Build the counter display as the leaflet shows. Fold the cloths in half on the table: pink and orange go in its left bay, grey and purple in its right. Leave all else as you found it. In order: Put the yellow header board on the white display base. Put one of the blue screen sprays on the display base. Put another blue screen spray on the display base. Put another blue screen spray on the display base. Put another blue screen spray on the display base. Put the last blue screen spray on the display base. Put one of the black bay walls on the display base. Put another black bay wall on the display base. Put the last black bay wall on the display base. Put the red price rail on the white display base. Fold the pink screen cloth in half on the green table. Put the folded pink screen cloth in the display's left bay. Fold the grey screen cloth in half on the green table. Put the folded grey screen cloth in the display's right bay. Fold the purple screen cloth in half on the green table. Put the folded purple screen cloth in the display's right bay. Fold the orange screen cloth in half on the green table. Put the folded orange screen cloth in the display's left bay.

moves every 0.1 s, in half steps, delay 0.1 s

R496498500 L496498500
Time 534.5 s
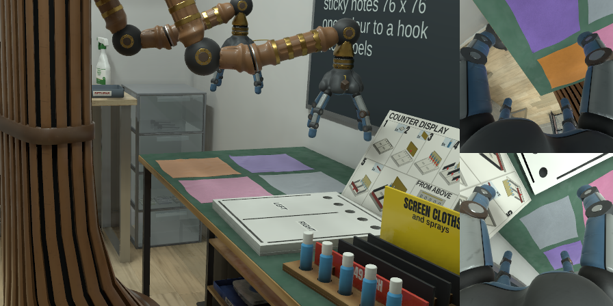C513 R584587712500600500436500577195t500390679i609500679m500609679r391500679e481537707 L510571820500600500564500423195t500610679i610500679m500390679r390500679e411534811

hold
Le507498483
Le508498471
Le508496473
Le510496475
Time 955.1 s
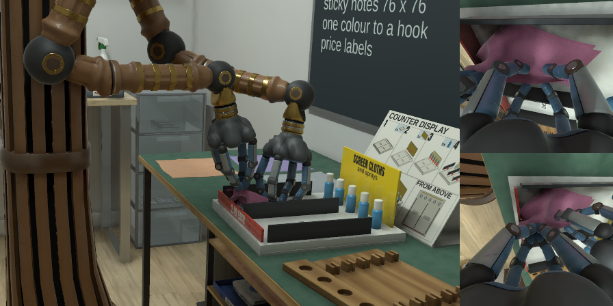C513 R512613649523597505588481456000t500490679i508500682m499509681r488502680e402534601 L538625653484597481543524587042t500531679i531500679m500469679r470500679e455533707

L502500500506500500500t500495500i495500500m500506500r505500500
L502500500506500502500t500495500i494500500m500506500r506500500
L502502502506500502500t500495500i494500500m500506500r506500500
L502502502506500502500t500495500i494500500m500506500r506500500
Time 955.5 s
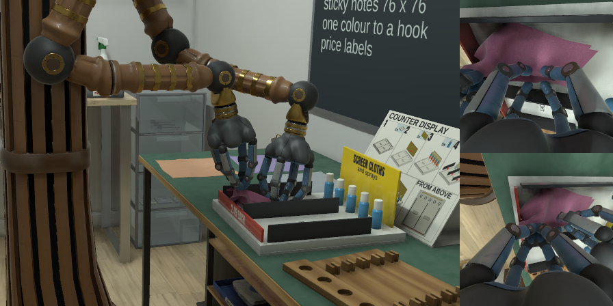C513 R512613649523597505588481456000t500490679i508500682m499509681r488502680e402534601 L539626653483597486542520588029t500525679i524500679m500476679r475500679e459532706

L502502502504500500500t500495500i494500499m500506499r506500499
L502502502t500495500i494500499m500507499r506500499
L502502502t500495501i494500500m500506500r506500500
L502502502500500500500t500496500m500505500r505500500
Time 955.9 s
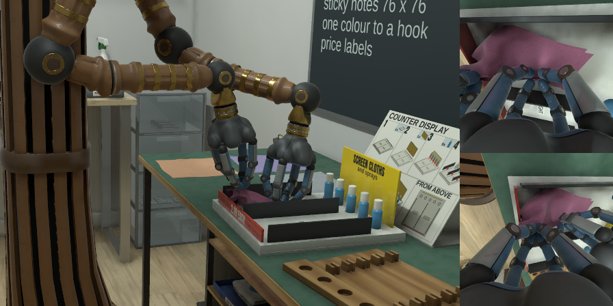C513 R512613649523597505588481456000t500490679i508500682m499509681r488502680e402534601 L540626653482598488542518589014t500517678i517500679m500483679r482500679e461530704

L500502502t500496500i495500500m500506500r505500500
L500502502t500496500i494500499m500506499r506500499
L500502502t500496500i494500499m500506499r506501499
Lt500496500i493499499m500508499r507501499
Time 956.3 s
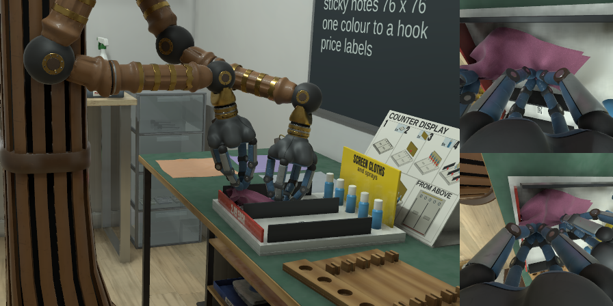C513 R512613649524597505588481456000t500490679i508500682m499509681r488502680e402534601 L540627654482598488542518589005t500512679i514501680m500487680r486499680e462529704

Lt500495500i492499499m501508500r502501499
Lt500494499i490499500m501503497
L498504500t500498499i489499498
Lt500494497i487499493m501515494r511503495
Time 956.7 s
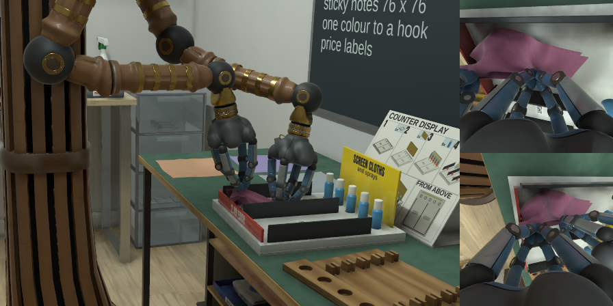C513 R512613649524597505588481456000t500490679i508500682m499509681r488502680e402534601 L541626654482598488542518589003t500509680i511501683m499487682r486497681e462529704

Lt500486492i477500484m501528488r523502488
Lt500479486i467500474m501538479r532502479
Rt500521486 Lt500478485i464499473m502538475r533503477
Lm501537475
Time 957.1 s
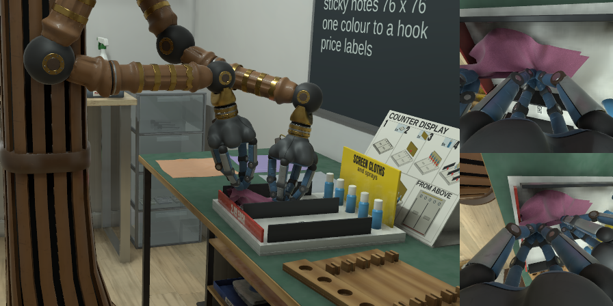C513 R512613649524597505588481456000t500490679i509500682m499509681r488502679e402534601 L541626654482598488542518589000t500509679i511501682m499491683r488498680e462529704

Lm501537475
hold
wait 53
L498496504
R498496502 L497490508
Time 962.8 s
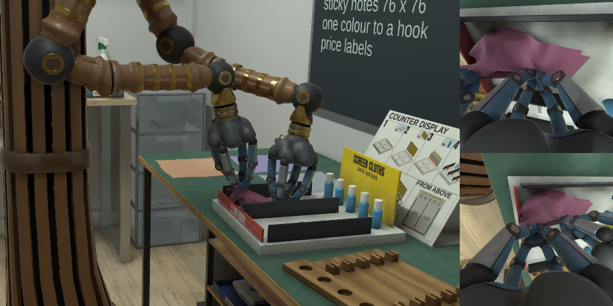C513 R512613649524597505588481456000t500490679i509500682m499509681r488502679e402534601 L541626654482598488542518589000t500508679i512501682m499491683r489498680e462529704

R498494502 L499482510502500500500e494502496
R498494504500500502500 L499474512
R498494504 L499468512502500500500
R500492504500500502500 L499464516
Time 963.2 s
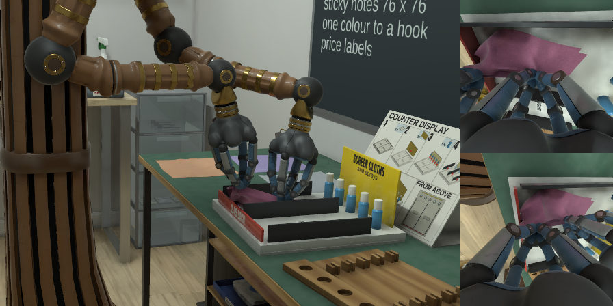C513 R512612650523597505588482456000t500490679i509500682m499509681r488502679e402534601 L541622656482598489542518589000t500508679i512501682m499491683r489498680e460530704

R500492504500500502500 L501460516502500502500
R498492504500500502500 L501460516
R498492504500500502500 L501466514502500500500
R498494502500500502500 L499472512
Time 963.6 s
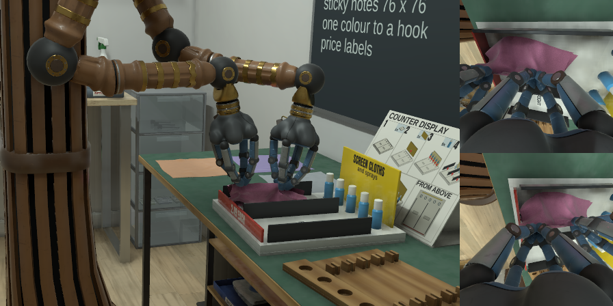C513 R512610650521598505588483456000t500490679i509500683m499509681r488502679e403535602 L542613660482598490542517589000t500508679i512501682m499491683r489498680e459532706

R498496502 L497478510502500502500
R498496502 L497486508
L500492504
hold
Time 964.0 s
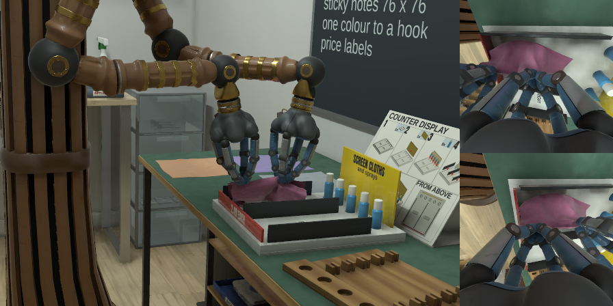C513 R513610651521598505589484456000t500490679i509500683m499509681r488502679e404535602 L541610661481598491542516589000t500508679i512501682m499491683r489498680e459532707

hold
hold
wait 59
R498492502500500502500 L500492502
R500486502 L502484504502500498500
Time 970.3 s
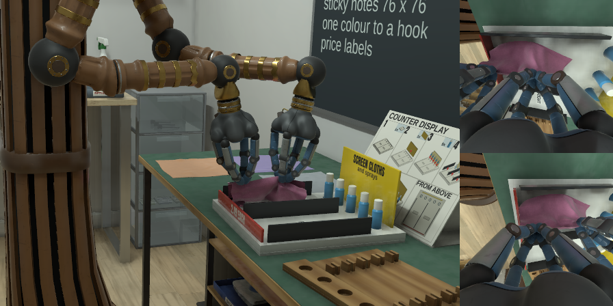C513 R512610651520598505589484456000t500490679i509500683m499509681r488502679e404535602 L542610661481598491542516589000t500508679i512501682m499491683r489498680e459532707

R502478504 L502476504
R502470506500500502500 L502470506
R503464508500500504500 L503462510502500498500
R505458512500500504500 L505456512
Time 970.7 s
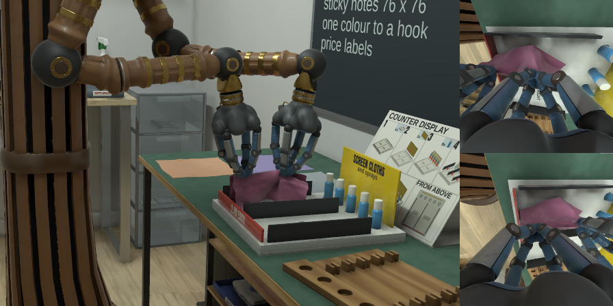C513 R513604651519598506589485457000t500490679i509500683m499509681r488502679e405536603 L543604662482598492542515590000t500508679i512501682m499491683r489498680e459532707

R503452518500500504500 L503450518502500498500
R500450526500500504500 L502448528502500498500
R495458540 L495456540
R490468549 L490466549
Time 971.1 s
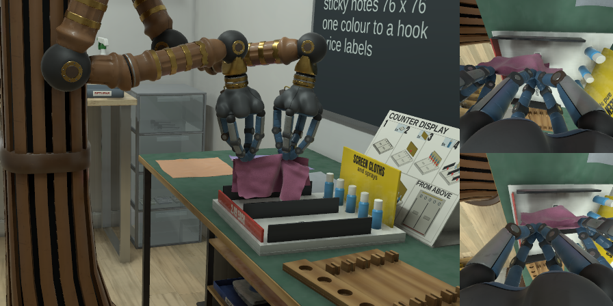C513 R515594656517598506589487457000t500490679i509500683m500509681r488502679e410538604 L544594667484599493542513590000t500508679i512501682m499491683r489498680e458532709

R484476555 L486476555
R480484555 L482482555
R482490549 L482488553
R481492545 L482492547
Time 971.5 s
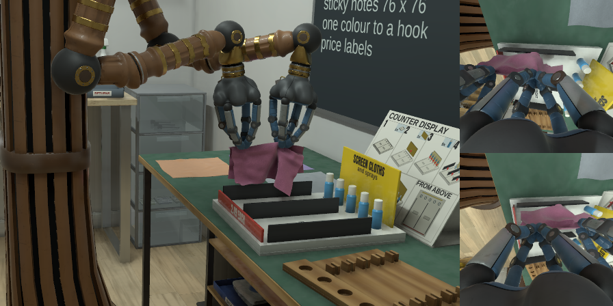C513 R511589669517598505589487457000t500490679i509500683m499509681r488502679e416540607 L540589680484598493542513590000t500508679i511501682m499491683r489498680e453536714

R483494537 L485494537
R488498529 L488496529
R488500521 L490498523
R491498515 L493498517
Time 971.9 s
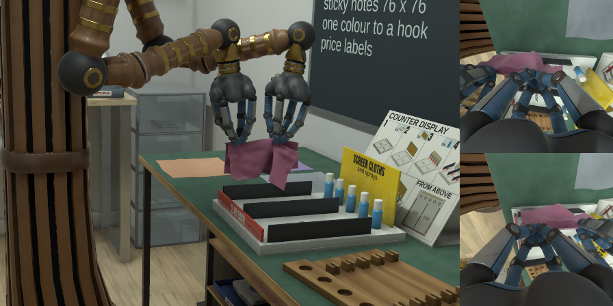C513 R509589676517598505589487457000t500490679i509500683m499509681r488502679e418541607 L538589686484598493542513590000t500508679i511501682m499491683r489498680e450537716

hold
R496500502 L498498502
L498498500
hold
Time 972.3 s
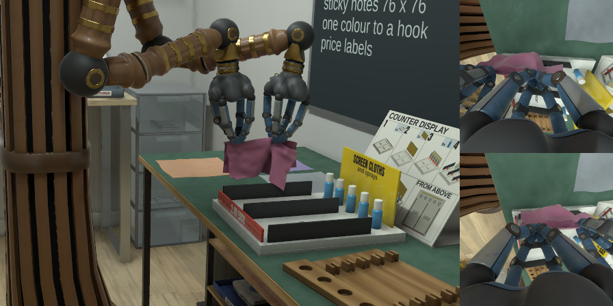C513 R509589677517598506589487457000t500490679i509500683m500509681r488502679e419541608 L538589688484598494542513590000t500508679i511501682m499491683r489498680e449537717

hold
hold
hold
hold
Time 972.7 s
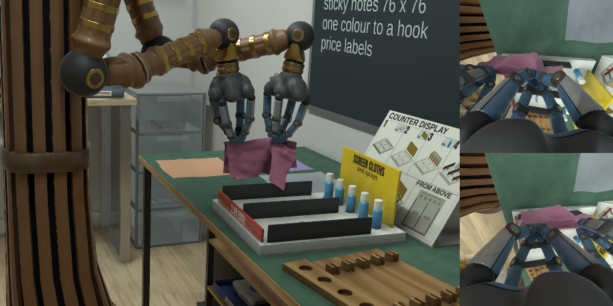C513 R509589677516598506589488457000t500490679i509500683m500509681r488502679e419541608 L538589688484598494542513590000t500508679i511501682m499491683r489498680e449537717

hold
hold
hold
R496500502500498500500 L495498508500498500500
R494500506500494500500 L491498515500494500500
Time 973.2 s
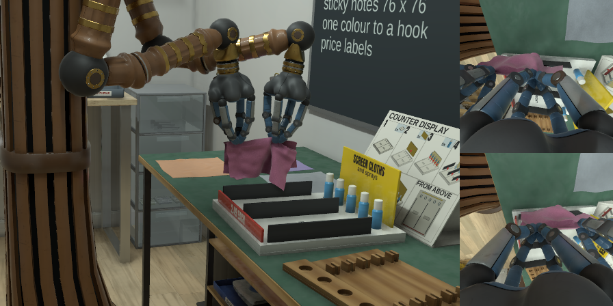C513 R509589677516598506589488457000t500490679i509500683m500509681r488502679e419541608 L538589688484598494542513590000t500508679i511501682m499491683r489498680e450537717

R491500509500488500500 L486498523500488500500
R489500513500484500500 L482500529500484500500
R487502517500480498500 L479500537500482502500
R485502519500478498500 L475502544500478502500
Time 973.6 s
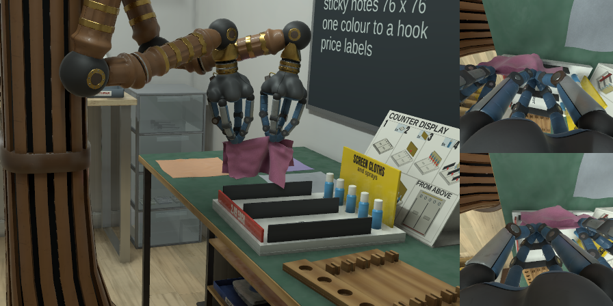C513 R507589679516598507592487464000t500490679i509500683m499509681r488502679e419541607 L535589692484598492534513593000t500508679i511501682m499491683r489498680e446539718

R485502519502474500500 L470502548500472502500
R484502521502470500500 L466502550500470502500e466512529
R487502517500468498500 L464504547500468500500
R489504515500468500500 L464504545500468500500
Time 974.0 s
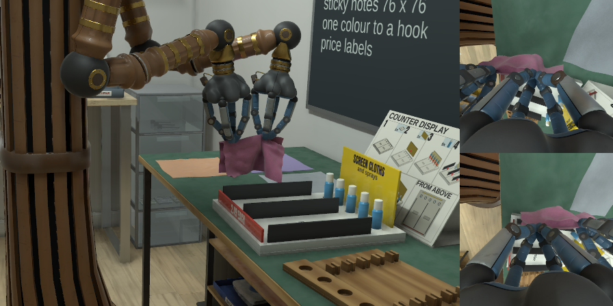C513 R504590684515598511598487483000t500490679i509500683m499509681r488502679e420541606 L530589702485598489516513598000t500508679i511501682m499491683r489498680e439541723

R489504511500468500500 L465502539500468502500
R491504509500468500500 L465504535500468502500
R493504510500468500500 L465504533500468500500
R493504510500470500500 L466504531500468500500
